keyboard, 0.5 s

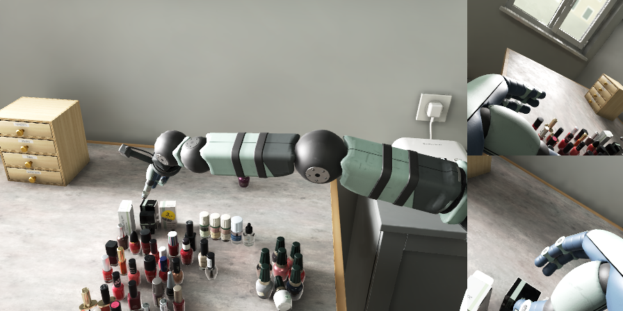R -199 553 849, -44 90 0, 10 5 99, 38, tips 13 14 104, 20 65 105, 5 65 105, -8 34 56. L -75 436 363, -5 15 99, 100 -4 6, 81, tips 13 10 103, 18 -89 104, 3 -89 105, -11 -90 102. Camera 665, 0 48 88, 100 0 0

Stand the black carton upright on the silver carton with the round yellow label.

R> a2 f19 w5
